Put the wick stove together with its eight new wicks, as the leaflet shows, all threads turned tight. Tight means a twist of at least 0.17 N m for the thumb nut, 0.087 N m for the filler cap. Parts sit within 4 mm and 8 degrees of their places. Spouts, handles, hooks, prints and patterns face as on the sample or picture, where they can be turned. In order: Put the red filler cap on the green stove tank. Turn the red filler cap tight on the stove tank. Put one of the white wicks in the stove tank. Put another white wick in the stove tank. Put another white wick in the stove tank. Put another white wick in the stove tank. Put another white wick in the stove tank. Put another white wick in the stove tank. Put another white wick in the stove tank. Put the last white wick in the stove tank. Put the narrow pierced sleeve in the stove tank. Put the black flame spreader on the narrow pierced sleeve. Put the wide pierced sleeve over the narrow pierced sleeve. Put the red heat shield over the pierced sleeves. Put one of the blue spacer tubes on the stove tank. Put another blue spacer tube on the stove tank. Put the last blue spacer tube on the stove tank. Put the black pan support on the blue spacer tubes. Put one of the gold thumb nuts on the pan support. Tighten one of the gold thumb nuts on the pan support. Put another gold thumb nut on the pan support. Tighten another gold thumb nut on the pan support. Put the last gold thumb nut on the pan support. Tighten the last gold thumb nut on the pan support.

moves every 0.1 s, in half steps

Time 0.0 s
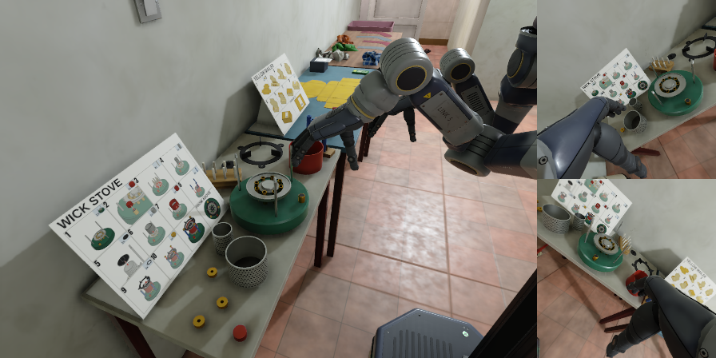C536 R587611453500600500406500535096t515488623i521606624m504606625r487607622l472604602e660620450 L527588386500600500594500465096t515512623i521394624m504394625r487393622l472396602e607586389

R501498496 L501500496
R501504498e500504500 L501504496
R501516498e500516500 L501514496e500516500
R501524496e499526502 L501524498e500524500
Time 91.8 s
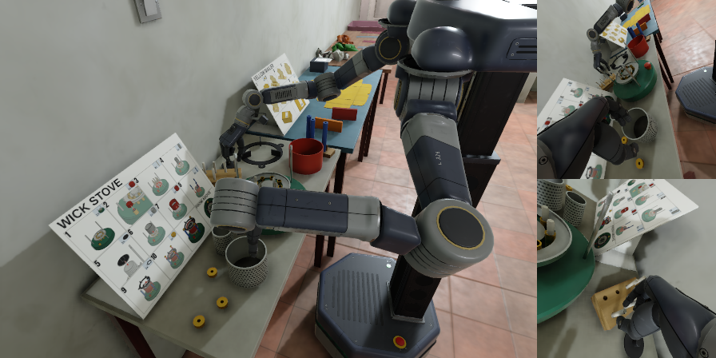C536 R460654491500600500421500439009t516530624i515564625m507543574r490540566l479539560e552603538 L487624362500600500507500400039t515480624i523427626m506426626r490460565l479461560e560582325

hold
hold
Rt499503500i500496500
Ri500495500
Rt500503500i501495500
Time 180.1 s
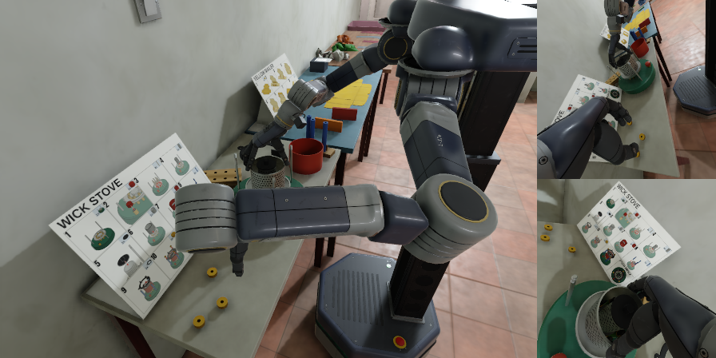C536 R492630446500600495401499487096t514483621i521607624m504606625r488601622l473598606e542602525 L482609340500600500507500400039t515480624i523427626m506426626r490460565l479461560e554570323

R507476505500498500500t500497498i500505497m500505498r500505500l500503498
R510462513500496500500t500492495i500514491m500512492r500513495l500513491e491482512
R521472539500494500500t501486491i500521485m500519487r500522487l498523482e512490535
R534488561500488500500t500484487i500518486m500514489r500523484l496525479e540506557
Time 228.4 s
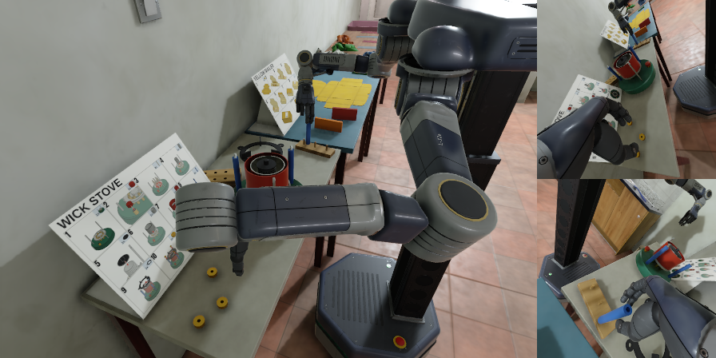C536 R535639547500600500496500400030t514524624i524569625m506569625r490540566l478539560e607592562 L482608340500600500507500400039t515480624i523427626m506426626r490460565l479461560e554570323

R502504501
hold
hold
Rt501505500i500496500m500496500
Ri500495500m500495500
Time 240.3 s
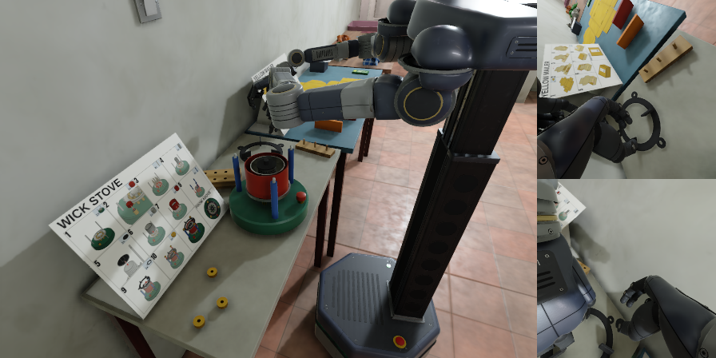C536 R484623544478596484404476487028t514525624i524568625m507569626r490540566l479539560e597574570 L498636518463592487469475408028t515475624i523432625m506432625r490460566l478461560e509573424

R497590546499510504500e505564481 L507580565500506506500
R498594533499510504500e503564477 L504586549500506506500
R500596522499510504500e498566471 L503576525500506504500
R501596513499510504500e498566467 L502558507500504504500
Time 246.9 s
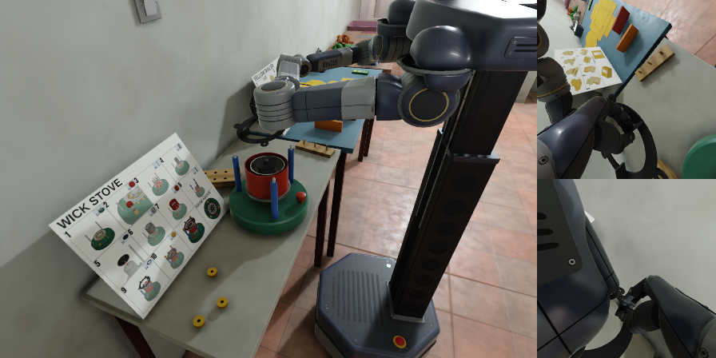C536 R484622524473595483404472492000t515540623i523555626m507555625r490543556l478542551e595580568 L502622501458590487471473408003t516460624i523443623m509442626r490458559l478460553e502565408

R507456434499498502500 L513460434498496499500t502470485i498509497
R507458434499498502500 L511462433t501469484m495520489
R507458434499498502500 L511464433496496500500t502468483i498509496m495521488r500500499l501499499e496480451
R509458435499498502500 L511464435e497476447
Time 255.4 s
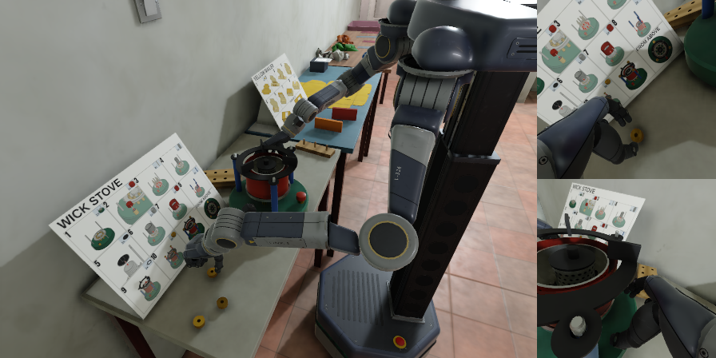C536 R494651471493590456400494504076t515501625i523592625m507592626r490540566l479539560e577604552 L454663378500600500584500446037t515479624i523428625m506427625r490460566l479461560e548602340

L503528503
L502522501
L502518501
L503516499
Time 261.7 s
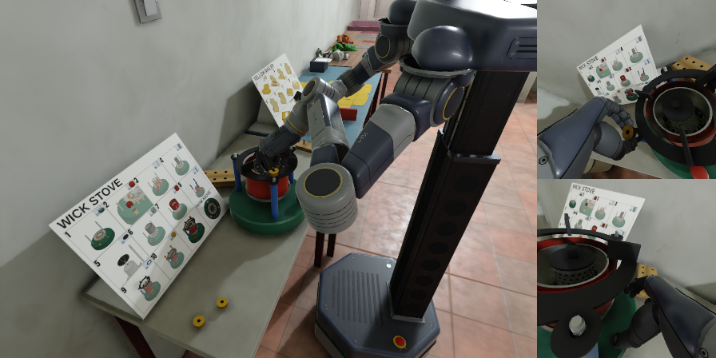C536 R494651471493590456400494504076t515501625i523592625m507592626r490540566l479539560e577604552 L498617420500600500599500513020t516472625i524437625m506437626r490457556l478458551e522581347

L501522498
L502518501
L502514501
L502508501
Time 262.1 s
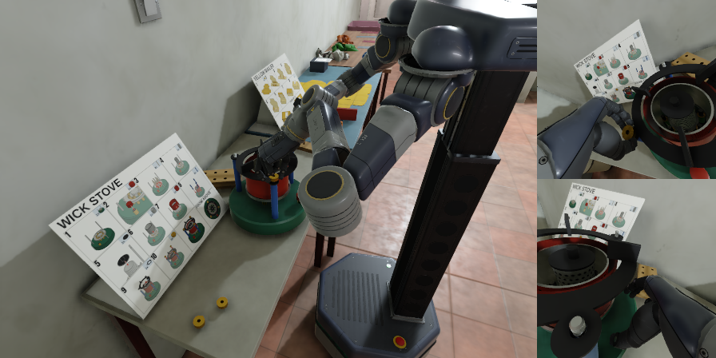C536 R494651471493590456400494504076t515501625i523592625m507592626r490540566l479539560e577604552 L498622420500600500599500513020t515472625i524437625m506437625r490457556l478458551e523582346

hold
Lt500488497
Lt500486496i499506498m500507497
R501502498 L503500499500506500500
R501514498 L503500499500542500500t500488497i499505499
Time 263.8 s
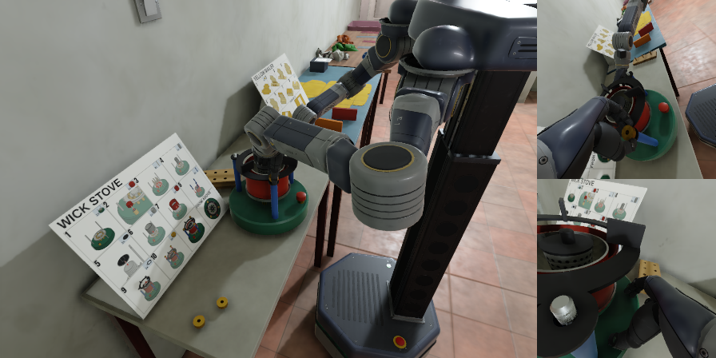C536 R494657471493590456400494504077t517500624i523592625m507592625r490540566l479539560e577606551 L498622420500600500493500400021t515472624i523437625m506437625r490457557l479458552e535562330

L502498501500604500500e429522554
Rt495502500m499500500 L503498499500602500500e422502566
L503498499500602500500
Rt494503500 L503498499499602502500e432490574
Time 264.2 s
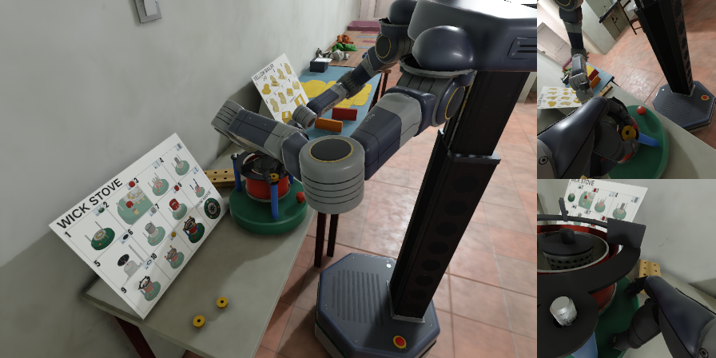C536 R494657471494590456400495504077t517500624i523592625m506592625r490540566l479539560e577606551 L498622420500600501424500435021t515473624i524437625m506437625r490457557l479458552e520565344

L503498499499602502500
Rm500501500 L501498498498582499500m500503499e451486569
L500498500498542499500
Rt494504500
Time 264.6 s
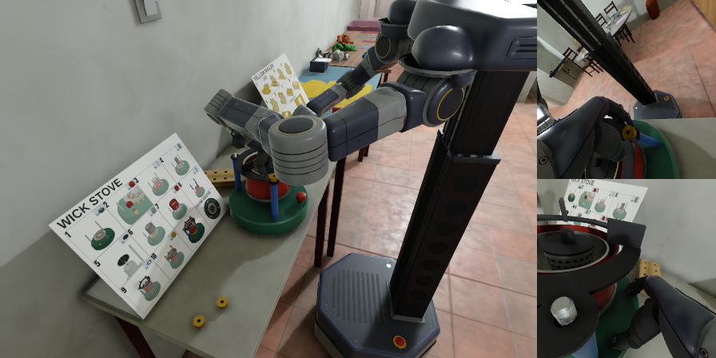C536 R494657471494589456400495504077t516500624i523592625m506593625r490540566l479539560e577606551 L498622420501600500401501486021t516473624i524437625m506437625r490457557l479458552e510563356

L503498499
Rt493503501
L502498501499498502500t499495499i500501499m500502499
Rt493504500m500499501 L502498501499492502500t500499500i500501500m500501500
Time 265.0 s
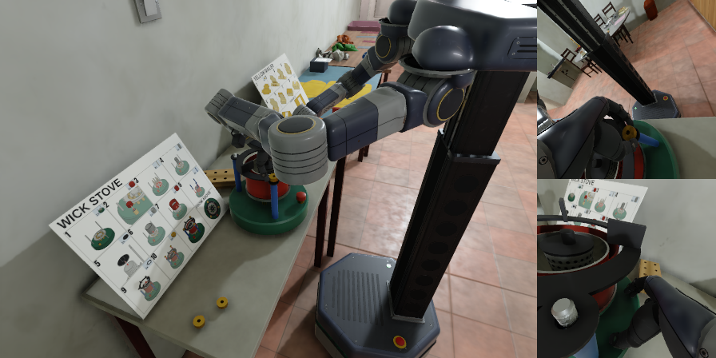C536 R494657471494589456400495504077t516501625i523592625m506593625r490540566l479539560e577605551 L498622420500600500401500486021t516473624i524437625m506437625r490457557l479458552e510563356

L500498500500488500500t500501500i500499500m500499500
Rt495500500m500499500 L500498500500486500500t500503500i500497500m500497500
Rt498504500i500497500m500496500r500500499l500500499 L500500500500468500500t500503500i500496500m500496500
Rt499507501i500496501m500495500r500500497l501500497 L500500500500436500500t500503500i500496500e534506451
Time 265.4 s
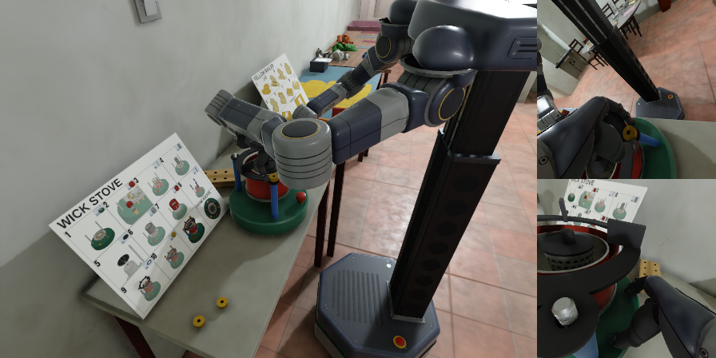C536 R494657471494589456400495504076t516501625i523592625m507592625r490540566l478539559e577606551 L498622420500600500404500471027t516476625i524434625m506434625r490457557l479458552e512564353

Ri500497500 L501500498500412500500t500501500m500496500r500502502l500501502
Rt498506500m499497500r500500497l501501497 L501500496500402500500t499500500i500498501r500502504l500502503e562508430
Rr500500497 L501500498500402500500r500500504l500501502e568498430
Rt498505500i500501500m499499500l500500498 L501500498500402500500i500499500m500499500r500500504l501502503
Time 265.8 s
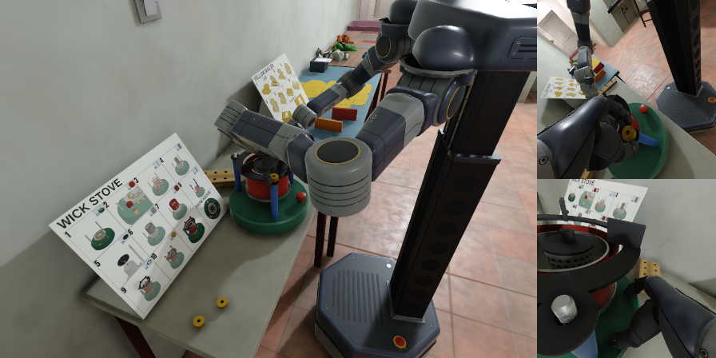C536 R494657471494590456400495503073t517501624i523589626m507591625r490540562l479540556e577605551 L498622420500600499447500415032t515477625i524431626m506431625r490459561l478460554e525565338

Rt498504500r500501498l500501498 L500500500500402500500r500499503l501502503e569484446
Ri500502500m499500500r500502499l500501499 L500500500502404501500r500500502
Rt498503500m500501500r500501501l500500501 L500498500502412501500r500500502l500500502e543436472
Rr499500502l500499502 L500498500500428500500
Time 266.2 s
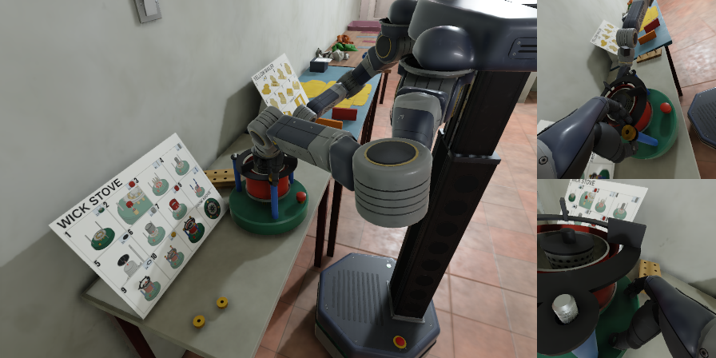C536 R494657471494590456400494503074t517501624i523590626m507591625r491541560l479540555e577605551 L498622420500600500516500401032t515477625i524430625m506430625r490458564l479462558e538556328

Rt498502501i500501500r499500502l500499502 L500500500500440500500l500500501e505426504
Rr500500502l500500502 L502500501500442500500r500501501l500500501e503450503
Rr500500502 L502500501500442500500e503500497
L500500500502440501500r500501501
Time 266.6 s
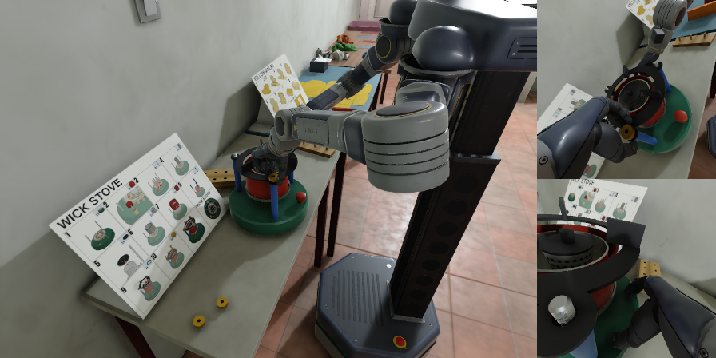C536 R494657471494590456400495503075t518501625i523591626m507591625r490541563l478540557e576605551 L499622420501600499558499418032t515477625i524430625m506430625r490459565l478462559e539547328

L500498500502438501500
Rr500500501l501499501 L500498500500428500500
L497498501500416500500
L497498501499406502500
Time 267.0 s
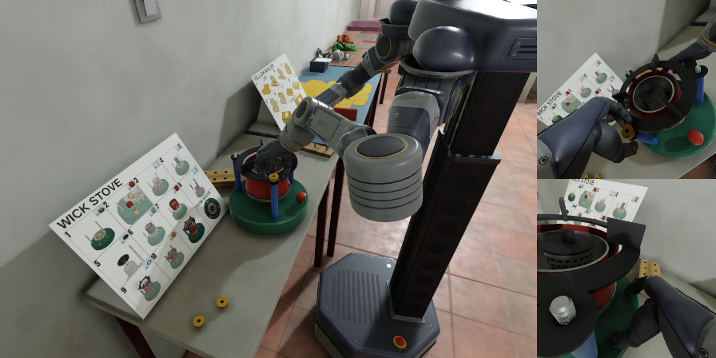C536 R494657471494590456400495503075t517501625i523591626m507591625r490541564l479539558e576605551 L499622420501600500592499461032t515477625i524430625m506430625r490460566l478461559e533560331

L498500499497402501500e405554583
L500500500498424499500
L500500500497464501500
Rt498503500r500500499
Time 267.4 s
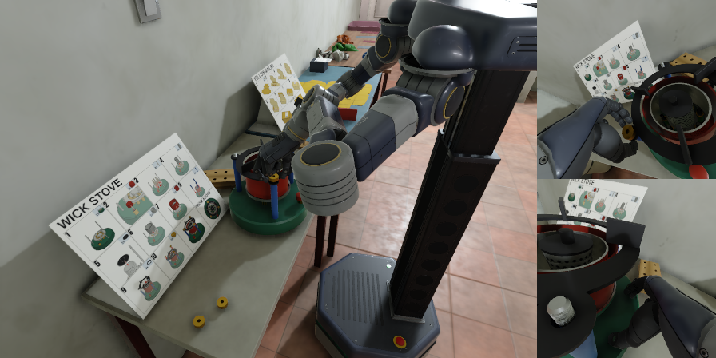C536 R494657471494590456400495503075t518501625i523591626m507591625r490541564l479539558e576605551 L498622420500600501599500512032t515477625i524430625m506430625r490460566l478461559e519569345

Rt497504500l500501499 L501500496500498500500
L501500498
Rt497503500r500500499
Rt498502500 L500500500500504500500t500494500i500504500m500505500
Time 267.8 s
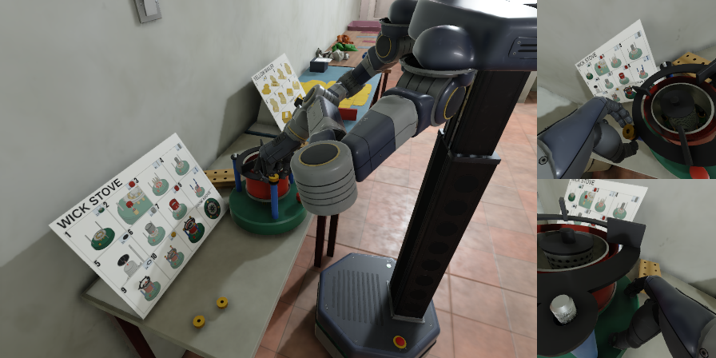C536 R494657471494590456400495503075t518501624i523591626m507591625r490541563l479540557e577605551 L498622420500600500599500514032t515477625i524430625m506430625r490460566l478461559e519569345

L500500500500506500500
Rr500500501 L501500498500508500500t500494500i500504500m500505500
L503500499500510500500t500495500i500504500m500502500
L503500499500510500500t500499499i499500500
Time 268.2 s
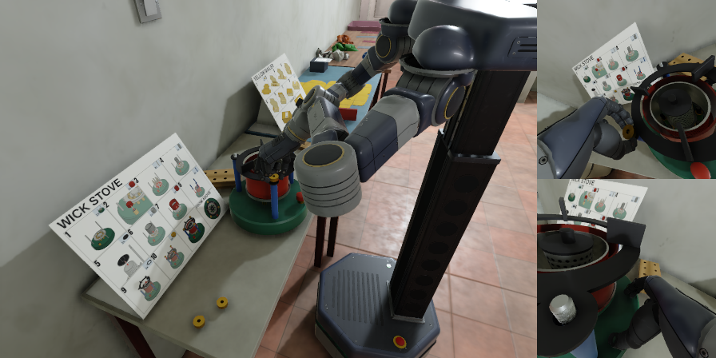C536 R494657471494590456400495503075t518501624i523591626m507591625r490541564l479540557e577605551 L498621420499600500600500508022t516471625i524434625m506434626r490460566l478461559e521568343

Rl500499501 L500502500500510500500t500495498i499502499m500503498r500500499
L500502500500530500500t500493498i499503499m500504498r500500497l501499498e526480474
L502500501501566498500l501499497
L503500499501586498500r500500497e582450429
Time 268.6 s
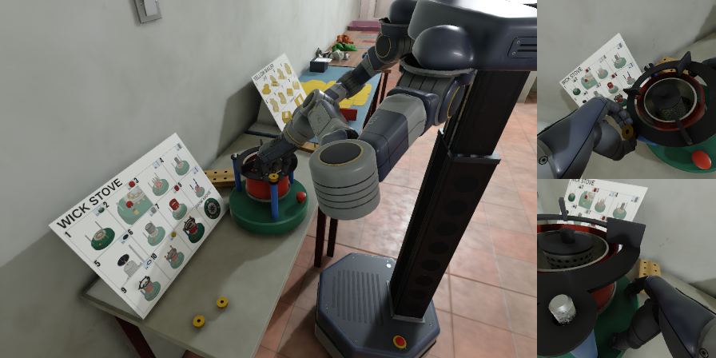C536 R494657471494590456400495503076t518501624i523591626m507591625r490541564l478539558e577605551 L498622420500600500599500489021t515471624i523435625m506435625r490460564l479461558e528564336

L503500499500590500500r500500497l501500498
L503500499500584500500r500500497l500500498
Rr500500501 L502500501503570499500e521412495
L502500501503558499500t500495499r500499497l500499498
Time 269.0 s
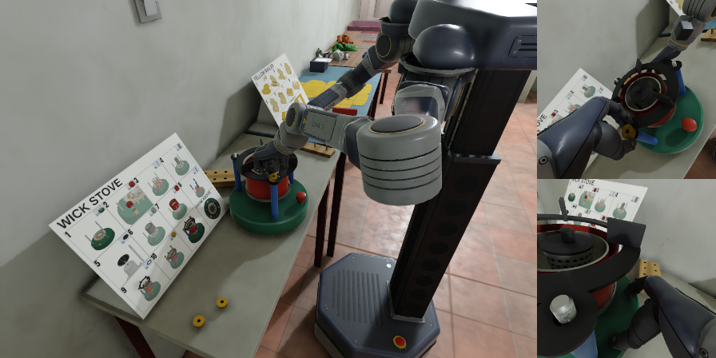C536 R494657471494590456400495503076t517501624i523591626m507591625r490541564l478539558e577605551 L498622420500600499568499427021t515470624i523434625m506434625r490460560l479460555e538547329

L500500500502552501500
L500500500500554500500e497498501
L500500500500556500500r500499499l500499499
L502500501502556501500t500495499e493558497
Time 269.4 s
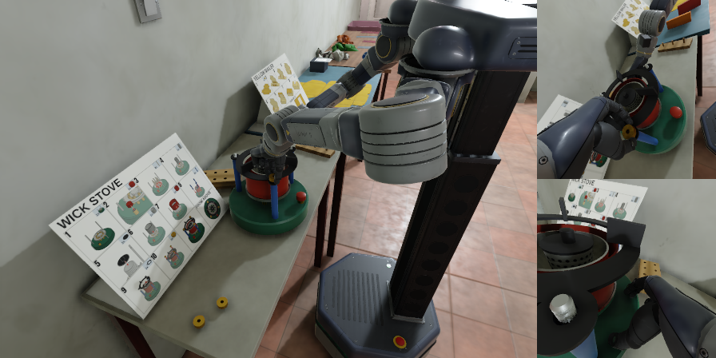C536 R494657471494590456400495503075t518501624i523591626m507591625r490541565l478539558e577606551 L498622420500600499538499408021t515471624i523435625m506435625r490459558l479460553e538546329

L502500501502560501500t500495499i500501500m500502500
L502500501500576500500t500496499r500500501l500500501
L502500501500592500500e448552533
L502502501500598500500t500495498i500502499m500503499
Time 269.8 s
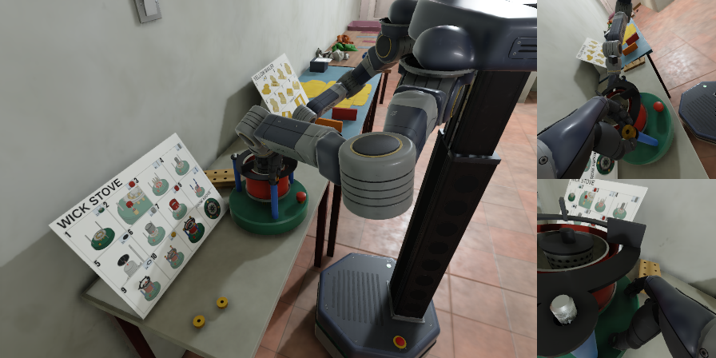C536 R494657471494590456400495503076t517501624i523591626m507591625r490541565l478539558e577605551 L498622420500600500477500403022t515471625i524435625m506435625r490458559l478459553e532559333

L502500501500598500500t500493498i500503499m500504499e430514558
L502500501499600502500t500492498r499500499
L502500501497600501500l501500499e432500574
L502500501497598501500r500499499e437490578
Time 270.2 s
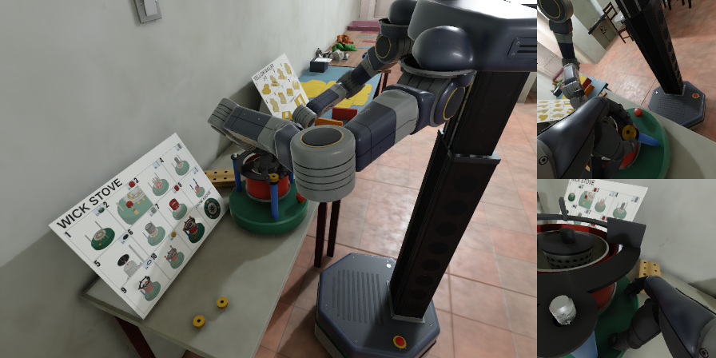C536 R494657471494590456400495503076t517500624i523591626m507591625r490541565l478539558e577605551 L498622420500600501422500438021t515472624i524436625m506436625r490458558l478459553e517562347

L502500501497592501500
L502500501498558499500
hold
L503500499499502502500
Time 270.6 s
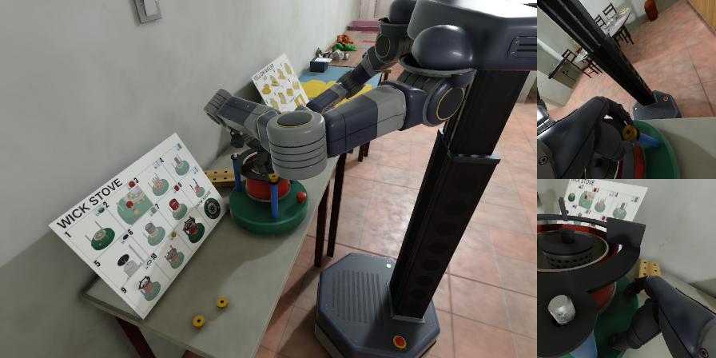C536 R494657471494590456400495503076t518500624i523591626m507591625r490541565l478539558e577605551 L498622420501600500401501487021t516472624i524436625m506436625r490458558l479459552e510561357

hold
hold
Le499508502
L502500501499500502500e502524501
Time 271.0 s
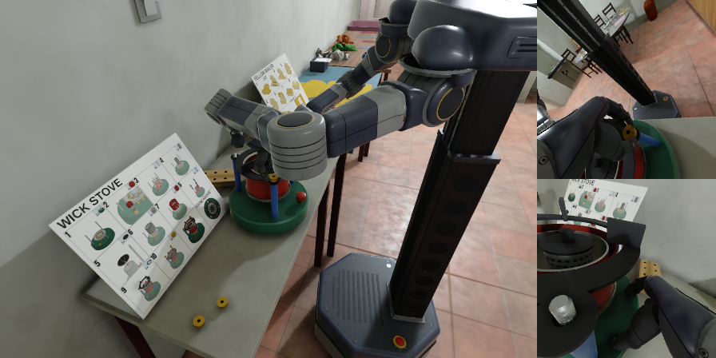C536 R494657471494590456400495503076t518500624i523591626m507591625r490541565l478539558e577605551 L498622420501600500401501487021t516472624i524436625m506436625r490458558l479459552e510562357

Lt498493498i500501500m500501499e505534498
L503500499499494502500t499497500m500501500
L503500499499488502500t500501500i500499500m500499500e502496494
L502500501499486502500t500502500i500498500m500498500
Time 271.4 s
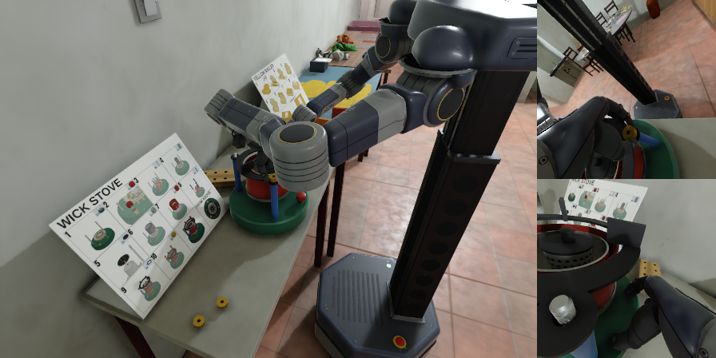C536 R494657471494590456400495503076t518500624i523591626m507591625r490541565l478539558e577606551 L498622420501600501401501484022t516473625i524436625m506436625r490458558l479459552e511565356

L500500500499484502500t500502500i500496500m500496500
L501502498500456500500t500502500m500496500
L501502498500422500500t500502500
L500500496500406500500
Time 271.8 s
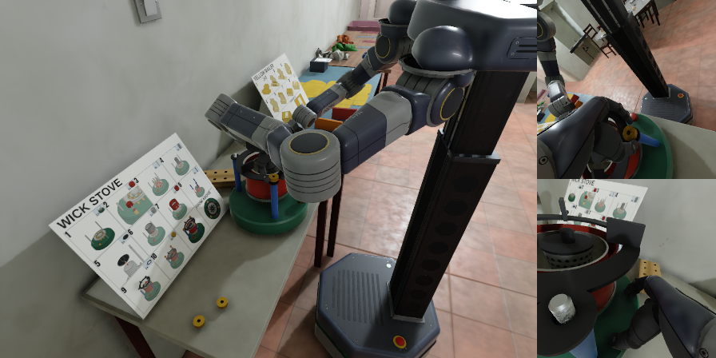C536 R494657471494589456400495503076t518501624i523591626m507591625r490541565l478539558e577606551 L498622420500600500413500450030t516477625i524432625m506432625r490458558l479459552e516568348

L500500496500402500500e568518432
L501500498500402500500i500499500m500499500r500501502l500501502
L502500501500402500500r500502504l501502503e570496444
L502500501500402500500i500499500m500499500r500500504l501503503
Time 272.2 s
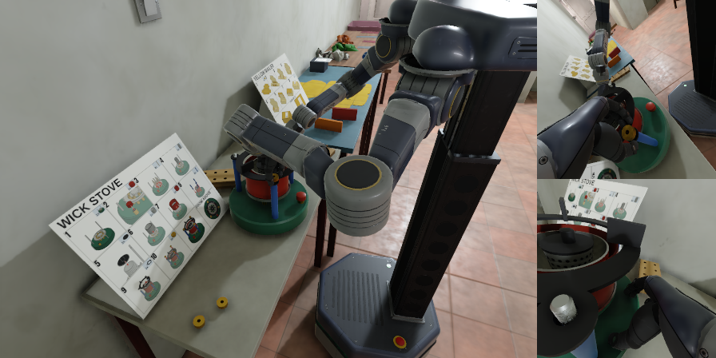C536 R494657471494590456400495503076t518501624i523591626m507591625r490541565l478539558e577605551 L498622420500600500471500404031t516477625i524431625m506431625r490459560l479460554e532570334

L500498500499402502500m500499500r500500504l500502503
L500498500502414501500t499500499i500499500e544464470
L502498501502426501500
L500500500500432500500t499500500r500500502l500500501e507454494
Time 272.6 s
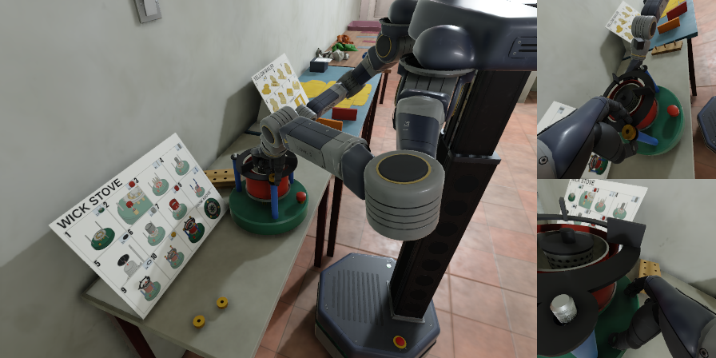C536 R494657471494590456400495503076t518501624i523591626m507591625r490541565l478539558e577605551 L498622420500600499536500407032t515477624i524430625m506430625r490459564l479462557e542562327

L502502501501434498500
L502500501501436498500l501499501
L500500500500434500500r500501501
L500500500499424502500l500499501
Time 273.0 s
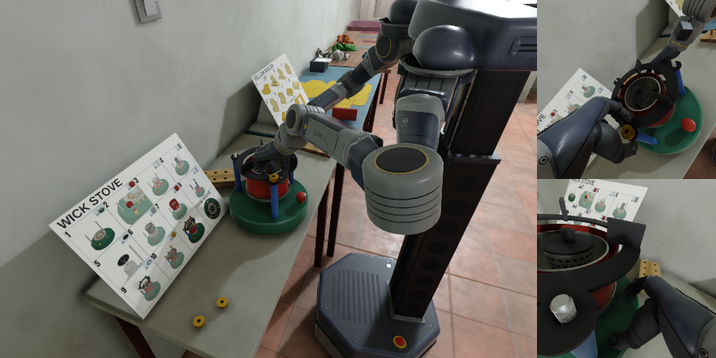C536 R494657471494590456400495503076t518501624i523591626m507591625r490541565l478539558e577605551 L499622420501600500576499436032t515477624i524430625m506430625r490459565l479461558e540562327

L498498499499412502500l500500501e442560544
L496498500500404500500l500500501
L498500499500402500500e409550589
L500500500499430502500
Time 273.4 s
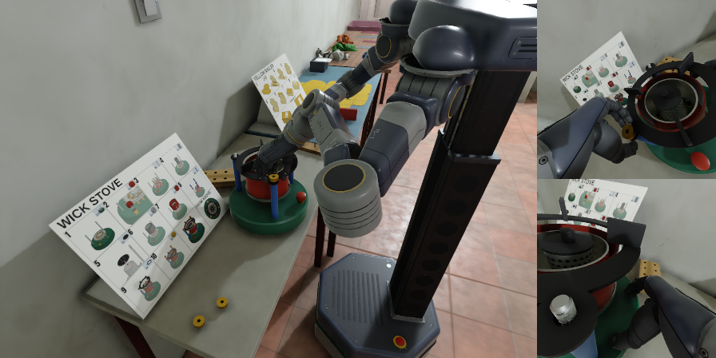C536 R494657471494590456400495503076t518501624i523591626m507591625r490541565l478539558e577605551 L498622420500600501600500500032t515477624i524430625m506430625r490460566l479461559e525575341

L500500500497470501500
hold
hold
hold
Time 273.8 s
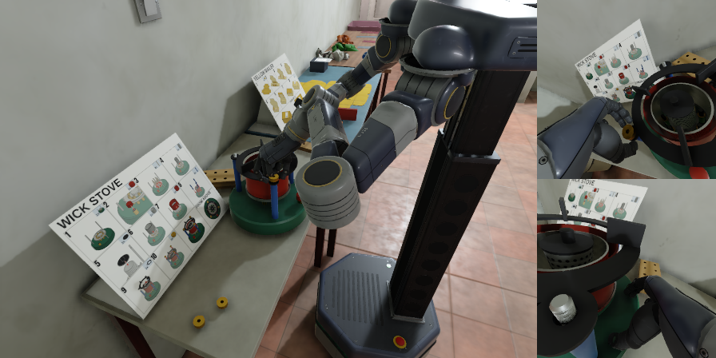C536 R494657471494590456400495503076t518501624i523591626m507591625r490541565l478539558e577605551 L498622420500600500599500514032t515477624i524430625m506430625r490460566l479461559e521577345

hold
hold
L499502497
hold
hold
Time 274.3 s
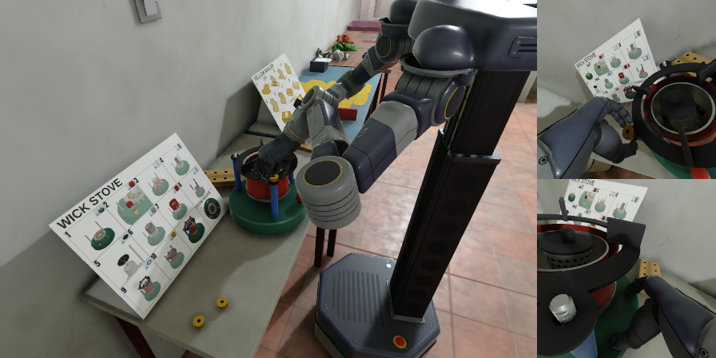C536 R494657471494590456400495503076t518501624i523591626m507591625r490541565l478539558e577605551 L498622420500600500599500514032t515477624i524430625m506430625r490460566l479461559e522577345

L502500501500504500500t500498500m500501500
L502498501500508500500t500495500i500504500m500505500
L501498498500510500500t500495500
L501500498500510500500t500495500i500504500m500505500
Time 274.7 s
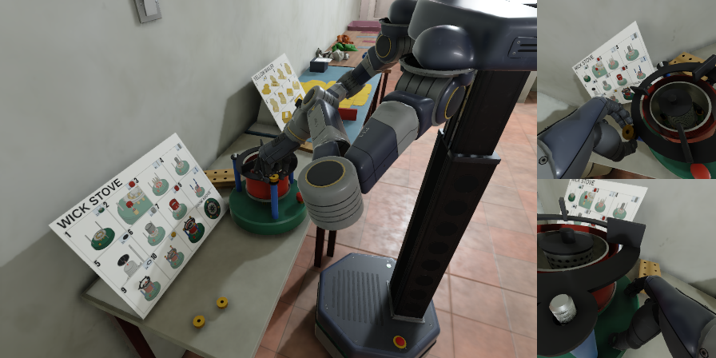C536 R494657471494590456400495503076t518501624i523591626m507591625r490541565l478539558e577605551 L498622420500600500600500509025t515473624i524433625m506434625r490460566l479461559e523576344

L501500498500508500500t500495500i500504500m500504500
L500500500500514500500t500501500m500500499
L500500500501548498500t500498499i499499500m500501499e543470450
L501500498501582498500t501493498i499500500m500503499r500500499l500500499
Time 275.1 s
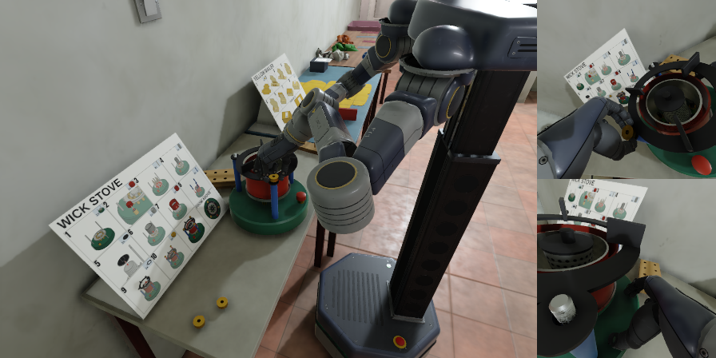C536 R494657471494589456400495503076t518501624i523591626m507591625r490541565l478539558e577605551 L498622420501600499599499489023t515473625i524436625m506435625r490460566l479461559e527573338

L503500497500590500500t500491498i499501499m500504499r500500497l500500497e579446430
L501500498502588501500t500493498l501500497
Re512514492 L500500500502580501500t499494499m500505499r500500497e534416475
L500500500502568501500r500500497l501499498
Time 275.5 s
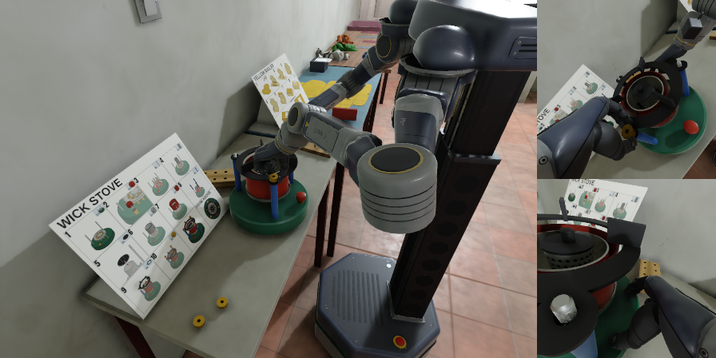C536 R494657471494590456400495503076t517501624i523591626m507591625r490541565l478539558e577605551 L498622420500600499572499430020t516470624i523435625m506435625r491460563l479461556e540558328

L498498499503562499500i500502500l500500498
L499498497503562499500r499500497l500500498
Re512514492 L498500499502564501500e492516503
L500500500500566500500t498494498r500499498l500499498
